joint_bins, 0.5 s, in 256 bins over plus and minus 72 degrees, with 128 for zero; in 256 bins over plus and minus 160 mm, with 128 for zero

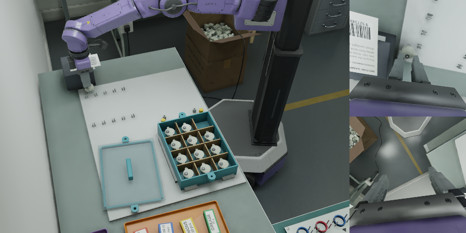R joints 156 28 54 127 -17 -79 90, 330 -75 273, 0 0 -100, 0 100 0, 94. L joints 101 8 -6 34 27 -79 36, 670 347 66, 0 0 -100, -41 91 1, 22. Torso joints 719. Base. Camera 295 1407 1036, 3 -68 -73, -100 -5 1

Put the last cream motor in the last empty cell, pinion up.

128 128 128 128 128 128 128 255 123 128 128 123 128 129 128 59 128 128 128 128
